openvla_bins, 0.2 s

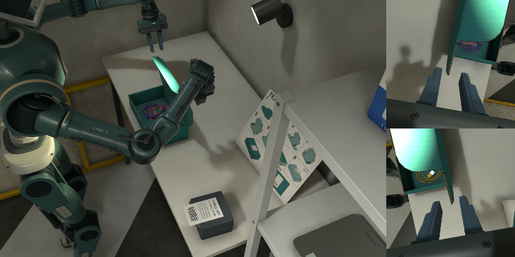R -2 -89 1473, -14 40 90, 91 -30 27, 28. L -147 -326 1692, 13 87 48, -92 29 -28, 28. Base. Camera 2072, 0 -68 -73

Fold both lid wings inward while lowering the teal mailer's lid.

128 128 128 128 128 128 66 128 128 128 128 128 128 65 128 128 128
